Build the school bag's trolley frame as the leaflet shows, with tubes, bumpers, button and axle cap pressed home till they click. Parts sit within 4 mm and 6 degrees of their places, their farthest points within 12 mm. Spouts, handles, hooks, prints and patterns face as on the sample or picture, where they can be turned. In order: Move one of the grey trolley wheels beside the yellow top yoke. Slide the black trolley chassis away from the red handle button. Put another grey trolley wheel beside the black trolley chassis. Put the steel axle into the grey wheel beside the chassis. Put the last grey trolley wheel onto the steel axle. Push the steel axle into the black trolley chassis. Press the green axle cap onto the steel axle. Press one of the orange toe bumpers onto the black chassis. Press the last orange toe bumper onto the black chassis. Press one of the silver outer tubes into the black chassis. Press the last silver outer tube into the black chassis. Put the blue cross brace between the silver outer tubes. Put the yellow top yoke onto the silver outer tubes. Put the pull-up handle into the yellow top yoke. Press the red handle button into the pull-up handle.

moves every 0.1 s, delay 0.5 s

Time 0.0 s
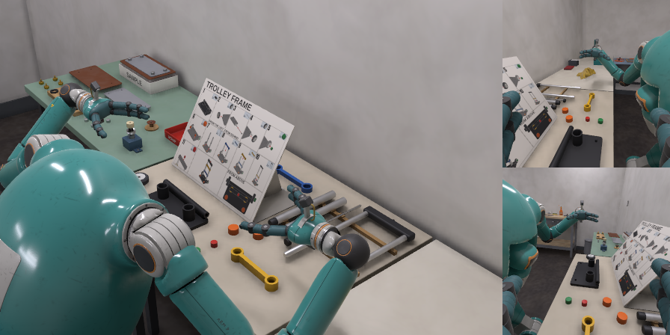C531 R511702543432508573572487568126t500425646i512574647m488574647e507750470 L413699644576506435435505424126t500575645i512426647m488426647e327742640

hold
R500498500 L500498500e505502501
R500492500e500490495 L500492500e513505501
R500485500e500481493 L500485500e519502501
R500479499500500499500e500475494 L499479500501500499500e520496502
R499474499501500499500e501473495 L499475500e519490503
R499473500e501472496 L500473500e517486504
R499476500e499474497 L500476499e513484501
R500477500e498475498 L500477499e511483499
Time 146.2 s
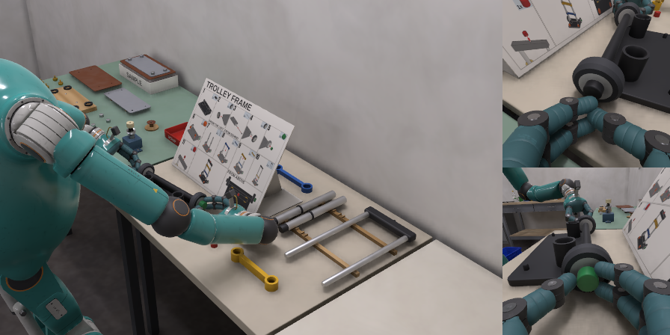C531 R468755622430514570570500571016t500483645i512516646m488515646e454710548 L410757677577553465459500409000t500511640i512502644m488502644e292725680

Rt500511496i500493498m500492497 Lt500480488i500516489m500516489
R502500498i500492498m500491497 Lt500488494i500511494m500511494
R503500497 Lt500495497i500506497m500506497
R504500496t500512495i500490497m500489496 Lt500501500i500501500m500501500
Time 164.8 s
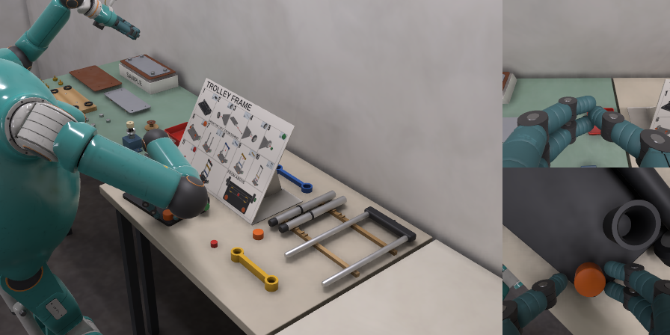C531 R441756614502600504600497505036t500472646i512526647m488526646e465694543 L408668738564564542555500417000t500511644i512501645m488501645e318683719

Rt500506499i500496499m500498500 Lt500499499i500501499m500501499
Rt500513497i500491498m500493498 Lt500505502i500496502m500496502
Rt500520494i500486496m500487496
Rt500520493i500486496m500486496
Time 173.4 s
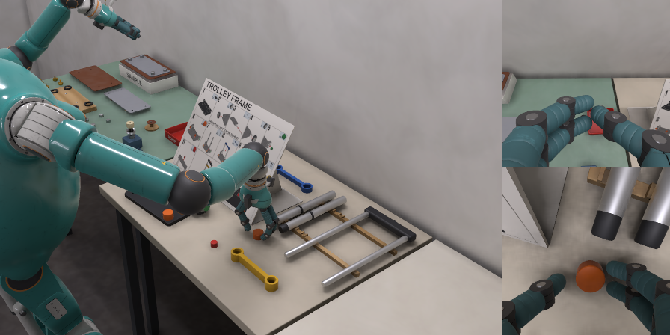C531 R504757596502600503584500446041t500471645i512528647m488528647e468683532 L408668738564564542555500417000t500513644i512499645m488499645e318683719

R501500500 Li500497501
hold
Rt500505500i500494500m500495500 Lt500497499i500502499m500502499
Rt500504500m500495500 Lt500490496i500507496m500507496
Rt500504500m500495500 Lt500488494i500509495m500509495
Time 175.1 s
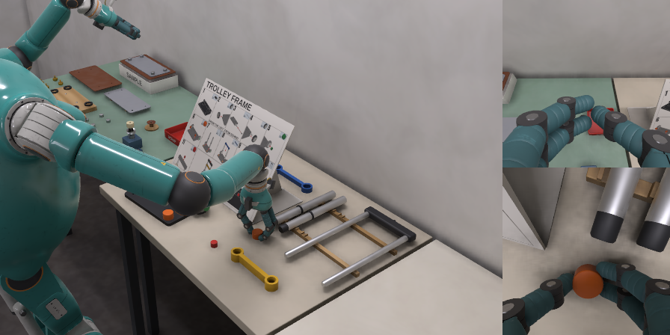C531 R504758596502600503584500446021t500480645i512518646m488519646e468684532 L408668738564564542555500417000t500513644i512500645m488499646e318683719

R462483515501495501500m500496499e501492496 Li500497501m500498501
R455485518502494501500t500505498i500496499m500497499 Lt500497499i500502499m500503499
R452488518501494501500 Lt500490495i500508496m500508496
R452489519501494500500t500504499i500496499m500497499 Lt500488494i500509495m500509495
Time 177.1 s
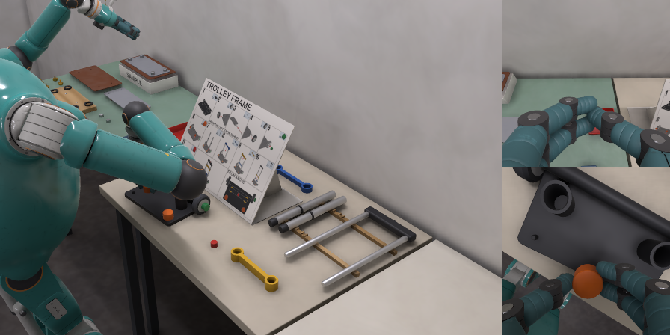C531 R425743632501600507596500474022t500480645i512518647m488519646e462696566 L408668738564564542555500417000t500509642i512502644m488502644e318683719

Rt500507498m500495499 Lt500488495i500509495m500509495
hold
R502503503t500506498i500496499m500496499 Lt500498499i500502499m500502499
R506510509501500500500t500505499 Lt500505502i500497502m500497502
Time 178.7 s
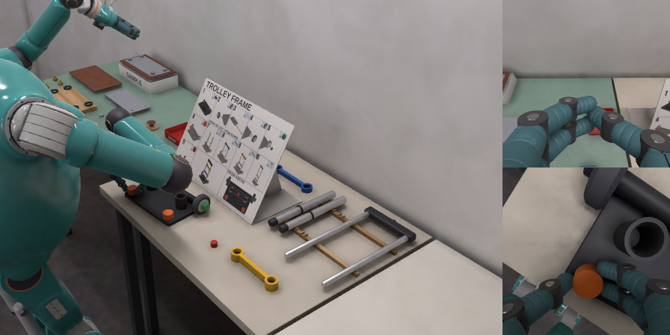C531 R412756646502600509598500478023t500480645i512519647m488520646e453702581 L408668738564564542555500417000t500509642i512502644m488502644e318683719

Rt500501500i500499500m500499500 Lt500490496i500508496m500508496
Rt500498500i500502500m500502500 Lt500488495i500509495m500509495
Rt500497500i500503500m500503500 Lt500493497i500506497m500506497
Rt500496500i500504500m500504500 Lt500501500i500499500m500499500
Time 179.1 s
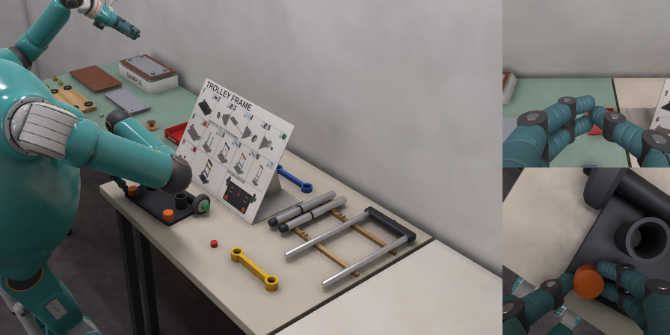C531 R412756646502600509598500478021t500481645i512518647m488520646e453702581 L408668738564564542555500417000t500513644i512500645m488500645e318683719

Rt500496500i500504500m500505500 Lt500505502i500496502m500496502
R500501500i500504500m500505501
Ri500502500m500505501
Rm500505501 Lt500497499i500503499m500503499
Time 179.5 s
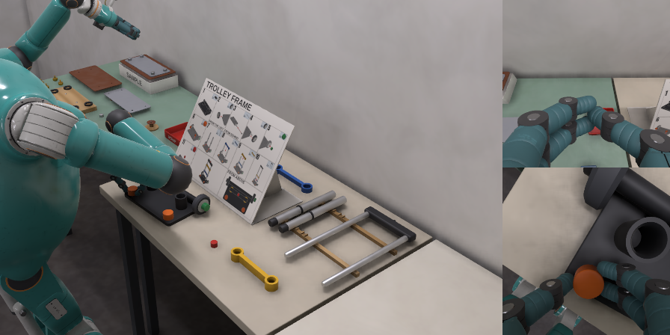C531 R412756646502600509598500478023t500480645i512519647m488521646e453702581 L408668738564564542555500417000t500509643i512502644m488502644e318683719

Rm500506501 Lt500490495i500508496m500508496
Lt500488494i500509495m500509495
Rm500506501
R501496500m500506501 Lt500497499i500502499m500502499
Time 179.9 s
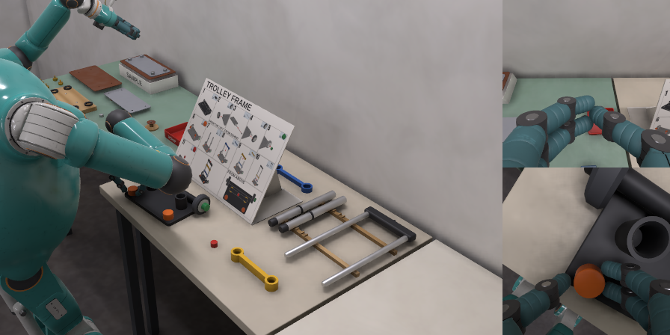C531 R412756646502600509598500478031t500475645i512524647m488523646e453703581 L408668738564564542555500417000t500513644i512499645m488499645e318683719

R501486499m500506501 Lt500504502i500497502m500497502
R504482499500500498500i500502500m500499501 Lt500505502i500496502m500496502
R511489498500500496500t500499500i500501499m500496500
R514497496499500495500 Lt500501500i500499500m500499500
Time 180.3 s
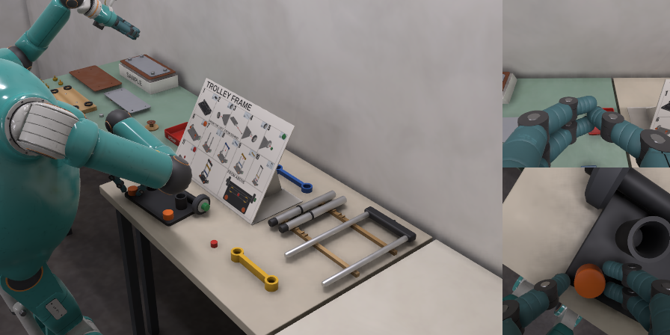C531 R412756646502600508598500478033t500475645i512525647m488525646e453703581 L408668738564564542555500417000t500509642i512502644m488502644e318683719

R513503496499500496500e505494497 Lt500493497i500505497m500505497
R509504498 Lt500488495i500509495m500509495
hold
Lt500494498i500505498m500505498
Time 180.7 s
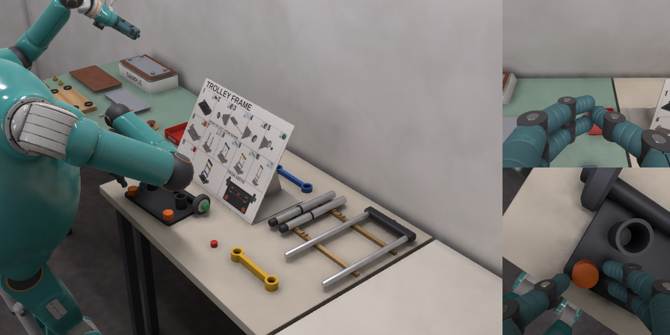C531 R414751645504600509598498478035t500475645i512525647m488529647e454701581 L408668738564564542555500417000t500513644i512500645m488500645e318683719

Rt500499501 Lt500501500i500500501m500500501
Lt500505502i500497502m500497502
R501504499
R501507500
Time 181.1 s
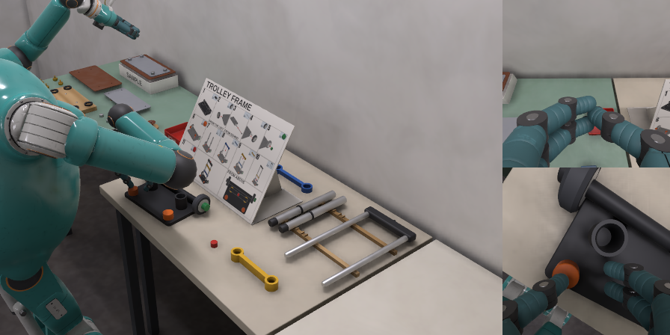C531 R418751644508599508597494478034t500474645i512525646m488526647e456698580 L408668738564564542555500417000t500509642i512502644m488502644e318683719

R501510500 Lt500497499i500502499m500502499
R501513499499501498500 Lt500490496i500507496m500507496
R502515499t500497502 Lt500488494i500509495m500509495
R502517499 Lt500492497i500506497m500506497
R504518498t500494503 Lt500501500i500501500m500501500
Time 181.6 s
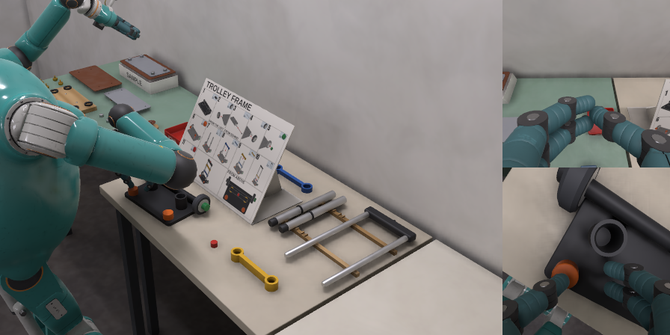C531 R418751644508599508597494478034t500474645i512525646m488526647e456698580 L408668738564564542555500417000t500513644i512500645m488500645e318683719

R505518498t500493504 Lt500505502i500496502m500496502
Rt500491505
Rt500490505 Li500497501m500497501
Rt500489506 Lt500497499i500502499m500502499
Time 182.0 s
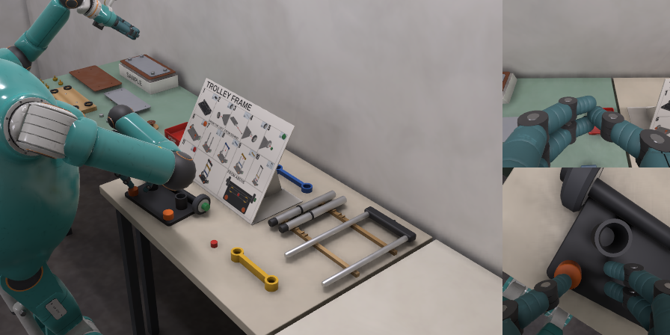C531 R418752644508599509597495478031t500477643i512525646m488526647e456699580 L408668737564564542555500417000t500509643i512502644m488502644e318683719

R505518498t500488506 Lt500490496i500508496m500508496
R505519498t500487506 Lt500488494i500509495m500509495
R505520498t500486506 Lt500491496
Rt500485506 Lt500497499i500502499m500502499
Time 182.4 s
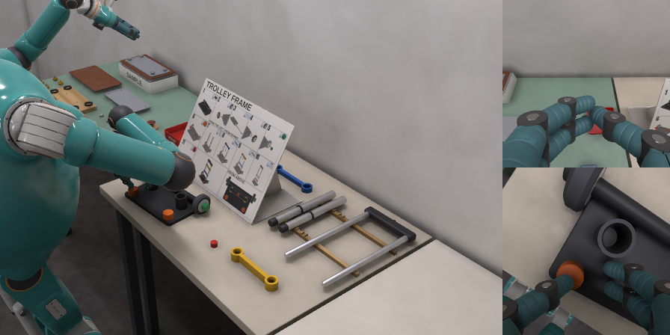C531 R417752645506599509598496479030t500479642i512525646m488526647e456699579 L407668737564565542555500417000t500513644i512500645m488500645e318683719

R501501501500500500500t500484506 L502501502t500504502i500497502m500497502
Rt500483506 Lt500505502i500496502m500496502
Rt500486504 Li500497501m500497501
Rt500495501
Rt500497500
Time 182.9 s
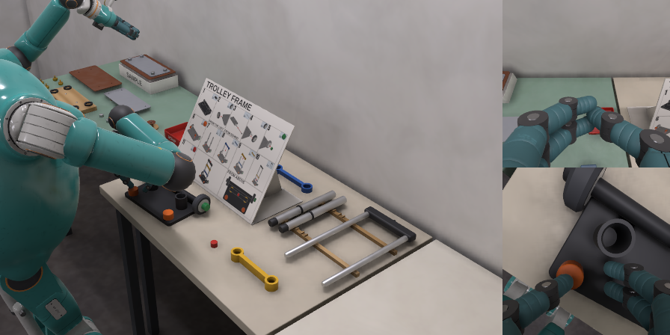C531 R417752645506599509598496479030t500478643i512525646m488526647e456699579 L407668737564564542555500417000t500509642i512502644m488502644e318683719

R499503500499500498500t500498499 Lt500495498i500504498m500504498
R500501499498501496500t500499499 Lt500489495i500508496m500508496
R501500499498501496500t500501499 Lt500488494i500509495m500509495
Rt500503499 Lt500493496i500506497m500506497
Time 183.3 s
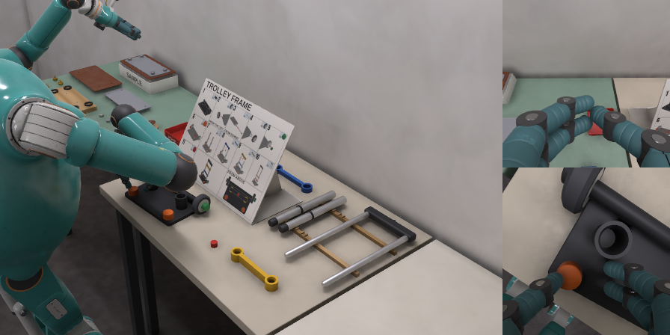C531 R418751645505599509598497479042t500467649i512526646m488526647e456699579 L408668738564564542555500417000t500513644i512499645m488499645e318683719

Rt500504498 Lt500501500i500500501m500500501
Rt500505498 Lt500505502i500497502m500497502
Rt500506498 Li500497502m500497502
R498500500500500501500t500507498
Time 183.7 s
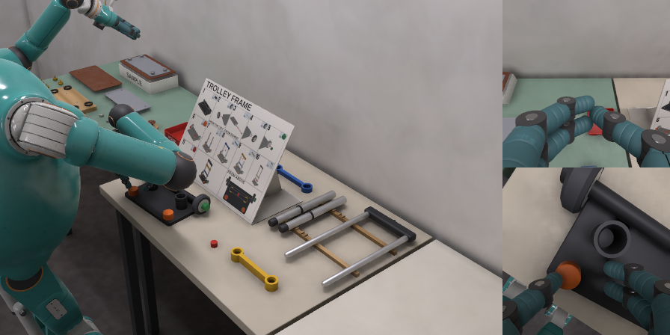C531 R418751645508599508597494478042t500466648i512526646m488526647e456699580 L408668738564564542555500417000t500511643i512501644m488501644e318683719

R495498501501500503500t500508498 Lt500497499i500502499m500502499
R491498502501500504500t500508499 Lt500490496i500507496m500507496
R487501503501500505500t500502500 Lt500488495i500509495m500509495
R487504503501499504500t500499501
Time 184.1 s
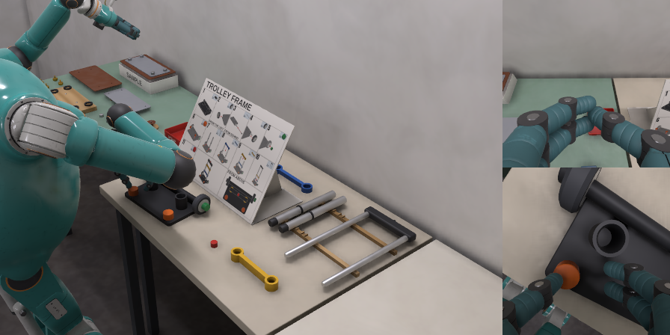C531 R418751644510599507597492478041t500467647i512526646m488526647e456699581 L408668738564564542555500417000t500511643i512501645m488501645e318683719

R492509501 Lt500497499i500503499m500503499
R497513500500500501500 Lt500504501i500497501m500497501
R500514499 Lt500505502i500497502m500497502
R500511499 L500501500m500497501
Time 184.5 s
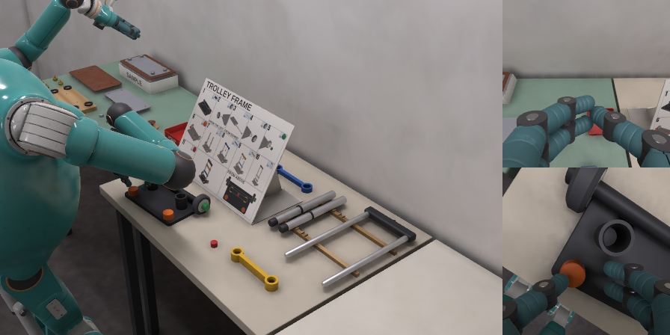C531 R416750645507599508597495478034t500475645i512526646m488526647e455699581 L408668738564564542555500417000t500511643i512501645m488501645e318683719

Lt500501500i500499500m500499500
Lt500494497i500505497m500505497
Lt500488494i500509495m500509495
Lt500489496
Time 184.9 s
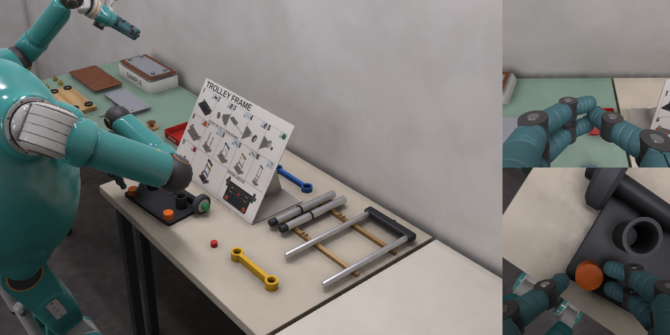C531 R412754646503600509598499478034t500474646i512526646m488526647e453702581 L408668738564564542555500417000t500510643i512501644m488501644e318683719

Rt500505500i500496501m500496501 Lt500493498i500505498m500505498
Lt500501501i500500501m500500501
Rt500505500i500495500 Lt500505502i500497502m500497502
Rt500503500i500495500m500495500 Li500497501
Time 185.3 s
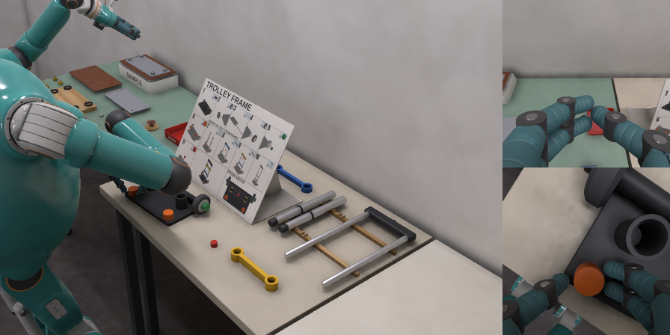C531 R412756645503600509598499478034t500474646i512526646m488525646e453703580 L408668738564564542555500417000t500512643i512500645m488500645e318683719

Rt500502499i500497499m500498499
Rt500508497i500493498m500493498 Lt500497499i500502499m500502499
Rt500515494i500489496m500488496 L500500500t500490495i500507496m500507496
Rt500518493i500486495m500484496 Lt500488494i500509495m500509495
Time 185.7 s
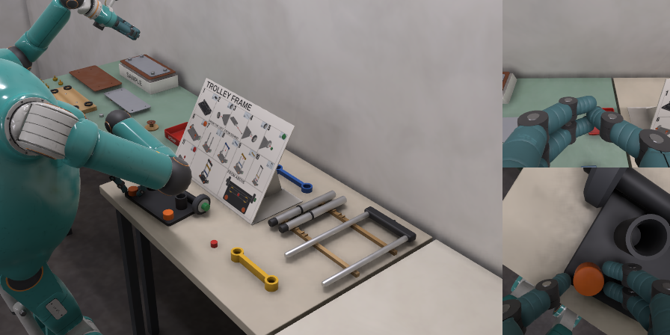C531 R413756645503600509598499478030t500477646i512523647m488525647e453703580 L408668738564564542555500417000t500509643i512501644m488501644e318683719

Ri500485494m500489497 Lt500493497i500506497m500506497
Ri500484495 Lt500500501i500500501m500500501
Lt500505502i500496502m500496502
Ri500485495
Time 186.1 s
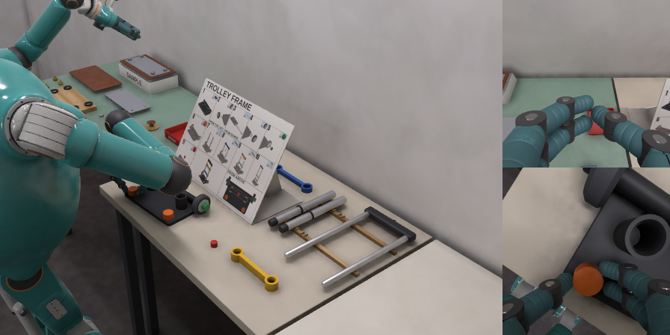C531 R413756645503600509598499478026t500479645i512520647m488524646e453703580 L408669738564564542555500417000t500513644i512499645m488500645e318683719

Li500498501
Lt500501500m500500499
R500500500 Lt500494497i500505497m500505497
R500499500 Lt500488495i500510495m500509495
R500497500
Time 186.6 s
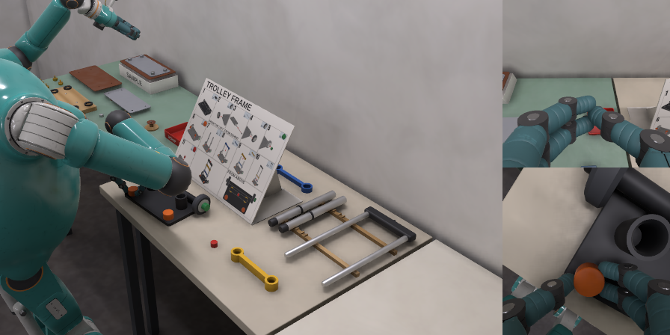C531 R412756646503600509598499478021t500482645i512520646m488519645e453703580 L408668738564564542555500417000t500511643i512501645m488501645e318683719

R500496500 Lt500493497i500506497m500506497
R500496500 Lt500500501i500501500m500501500
Lt500505502i500496502m500497502
Lm500497502
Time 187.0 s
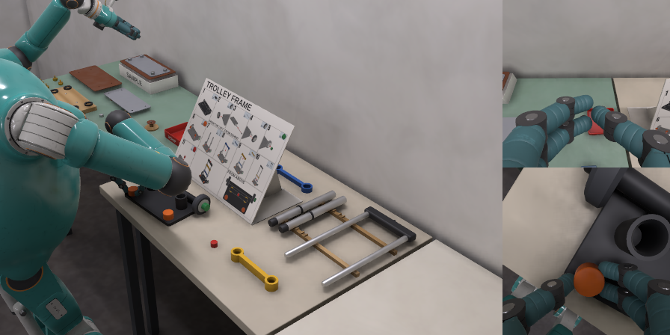C531 R412756645503600509598499478021t500482645i512520646m488519645e453703580 L408668738564564542555500417000t500513644i512499645m488500645e318683719

hold
Lt500498499i500502499m500502499
Lt500491496i500507496m500507496
Lt500488494i500509495m500509495
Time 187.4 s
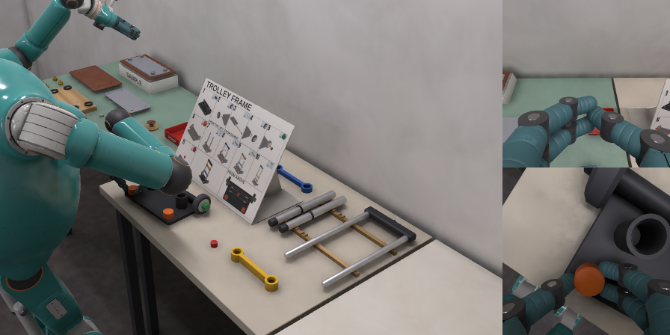C531 R412755646503600509598500478021t500482645i512520646m488519645e453703580 L408668738564564542555500417000t500510643i512502644m488502644e318683719

Rt500515494m500491498 Lt500490495
R500501500 Lt500498500i500501500m500501500
R500502500 Lt500505502i500496502m500496502
R500503500 Lt500505502
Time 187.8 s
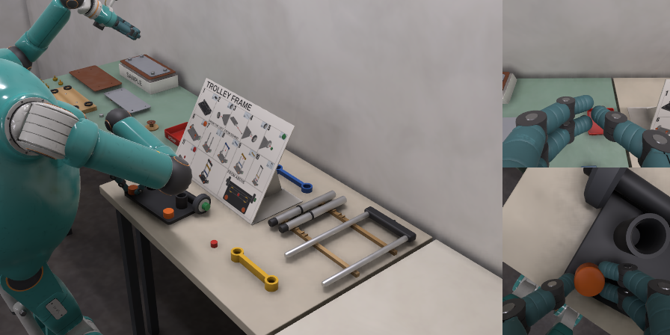C531 R412755646502600509598500478021t500482644i512520646m488519645e453703580 L408668738564564542555500417000t500513644i512499646m488499645e318683719

R500504500t500514495i500486495m500492498
R500503500t500513495m500493498 Lt500499500i500501500m500501500
Ri500487495m500494498 Lt500492497i500506497m500506497
Rt500512496i500488496 Lt500488494i500509495m500509495
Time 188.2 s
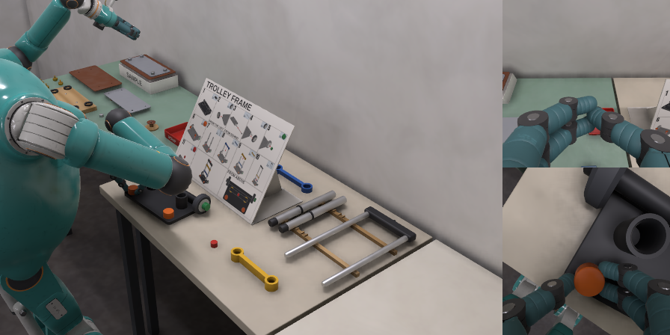C531 R412755646502600509598500478021t500482645i512520646m488519646e453703580 L408668738564564542555500417000t500509642i512502644m488502644e318683719

Rm500495499 Lt500490495
Rt500514495i500487496m500493499 Lt500497499i500502499m500502499
Rt500507497i500493498m500497499 Lt500505502i500497502m500497502
Rt500500499i500499500m500499500 Li500496502m500496502
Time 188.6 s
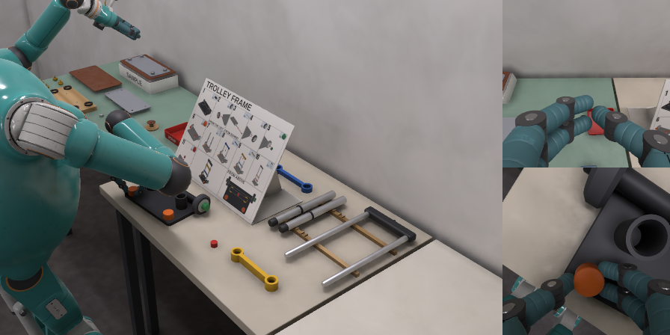C531 R412756646503600509598499478021t500481645i512520646m488519646e453703580 L408668738564564542555500417000t500514644i512499645m488499645e318683719

Rt500498500i500501500m500501500
Rt500497500i500503500m500503500 Lt500499500i500500499m500500499
Rt500497500i500504500m500505500 Lt500493497i500506497m500506497
Rt500493501i500506500m500508501 Lt500488495i500509496m500509496
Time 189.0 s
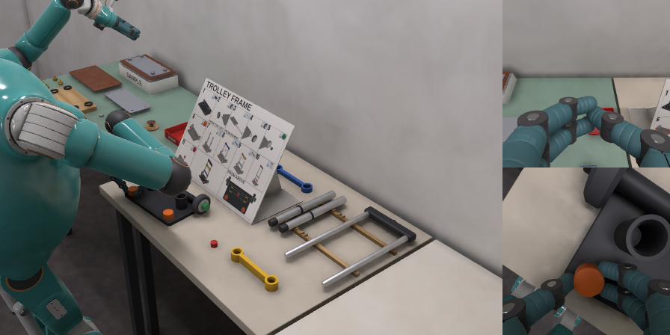C531 R412756646503600509598499478021t500481645i512520646m488519646e453703580 L408669738564564542555500417000t500509642i512502644m488502644e318683719

R500502499t500491501m500509501
Rt500490501m500510502 Lt500497499i500502499m500502499
Rt500496500m500511502 Lt500504502i500497502m500497502
Rt500499500m500511502 Lt500505502i500496502m500496502
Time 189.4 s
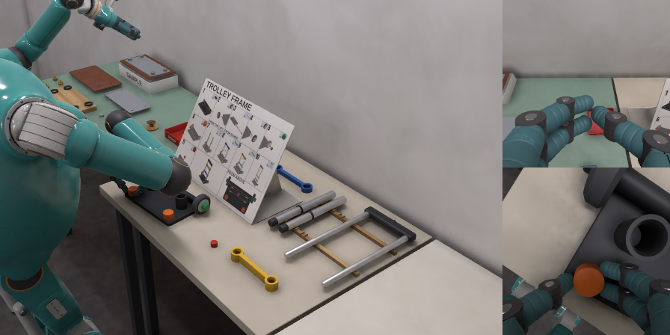C531 R412756646503600509598500478025t500479645i512522646m488520645e453703580 L408669738564564542555500417000t500513644i512499645m488499645e318683719

Rt500502500m500512502
Rm500511503 Lt500500499i500500499m500500499
R501497500t500501500m500511503e503495501 Lt500492497i500506497m500505497
R501488500m500511503 Lt500488494i500509495m500509495
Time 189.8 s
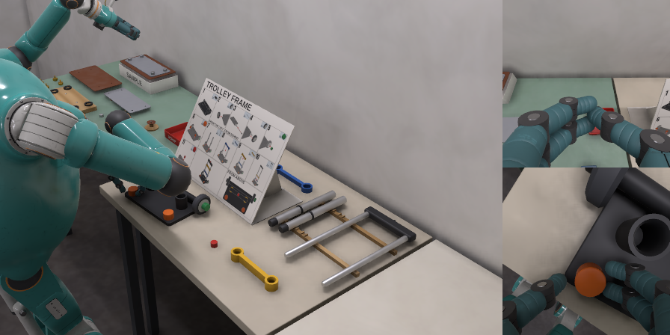C531 R412756646502600509598500478038t500470645i512527646m488524645e453703580 L408668738564564542555500417000t500510643i512502644m488502644e318683719

R501480499m500503501
R500477499m500494499 Lt500494498i500505498m500505498
R500477500m500491499 Lt500501501i500499501m500499501
R499478500 Lt500505502i500496502m500496502
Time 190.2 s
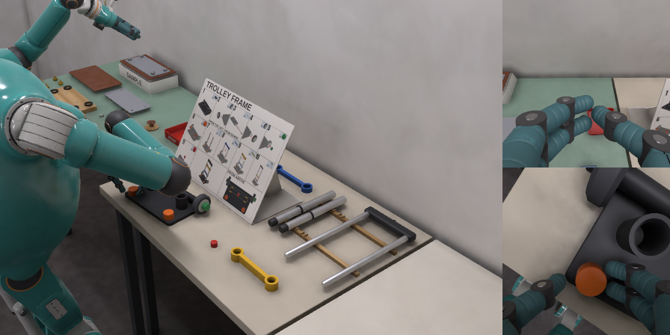C531 R412756645502600509598500478039t500471645i512527646m488528646e453703580 L408668738564564542555500417000t500513644i512500645m488500645e318683719

R500483500m500496499
R500492500 Li500498501m500498501
Lt500496499i500503499m500503499
Lt500490496i500508496m500508496
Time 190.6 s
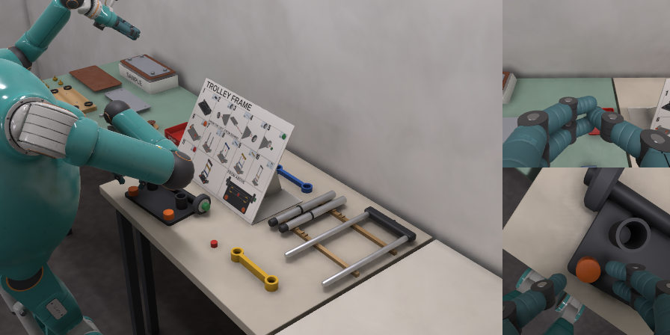C531 R412747645503600509598500478042t500471645i512527646m488533648e454700581 L408668738564564542555500417000t500509643i512502644m488502644e318683719

Lt500488495i500509495m500509495
R506499498500502501500t500501500i500499500
R518498492501504502500t500506499i500495499m500495499 Lt500498499i500502499m500502499
R531497486501507503500t500503500i500497500m500497500 Lt500505502i500497502m500497502
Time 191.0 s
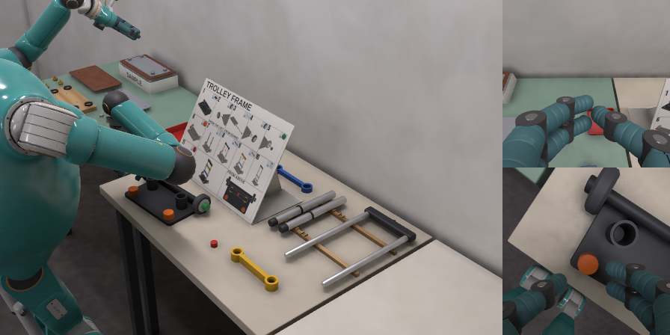C531 R412742645502600509598500478039t500471645i512527646m488527647e455697583 L408668738564564542555500417000t500514644i512499646m488499645e318683719

R540495483501509505500t500505499i500496499m500496499e518492462 Li500496502m500496502
R543495481502510506500t500512496i500491498m500490498e518490458 Li500497501m500497501
R546495480502511505500t500502500i500499500m500499500 Lt500500499i500500499m500500499
R545495480501511505500t500508498i500493499m500494499 Lt500493497i500506497m500506497
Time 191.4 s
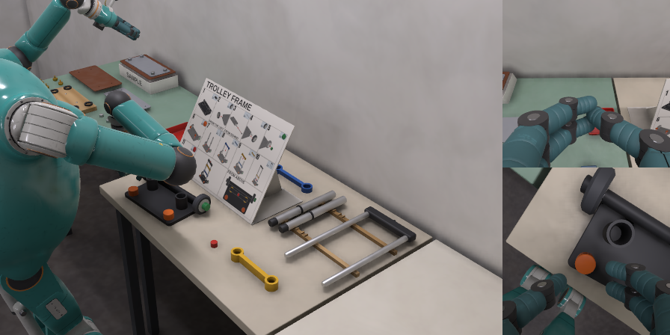C531 R414741645502600509597501476038t500472645i512527646m488527646e456697582 L408669738564564542555500417000t500509643i512502644m488502644e318683719

R545494481502510505500t500494503i500503502m500504502 Lt500488494i500509495m500509495
R545495480502510505500t500495502m500503501 Li500508496m500508496
R545495480501510505500i500504501 Lt500494498i500504498m500504498
R545495480501511505500 Lt500501501i500499501m500499501
